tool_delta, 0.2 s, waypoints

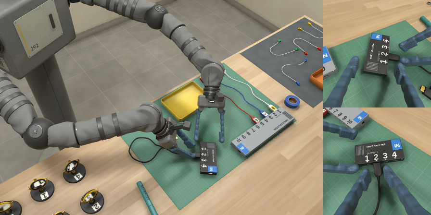R 128 968 576, 63 78 -2, -4 0 -100, 29. L 202 964 627, -4 64 -76, -100 -1 5, 80. Camera 1013, 2 78 63, 100 -2 0

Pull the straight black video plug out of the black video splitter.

R500501524498498502500 L487500516499501501500
